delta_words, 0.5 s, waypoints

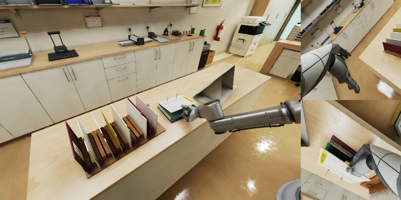R 204 520 586, -47 15 87, 7 99 -13, 0, tips 17 44 134, 18 58 135, 7 48 68, -11 46 60. L -574 209 158, 0 100 0, 25 0 -97, 104, tips 9 10 133, 25 -112 135, 6 -113 135, -11 -113 131. Base. Head -14 38. Camera 588, 0 62 79, 100 0 0

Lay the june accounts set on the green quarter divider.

R right 6 down 14 near 13 tipnear 11 ccw 1 tipright 6t500500499i500502500m500499500r500500500 L left 1 down 1 tipaway 0 B500500500
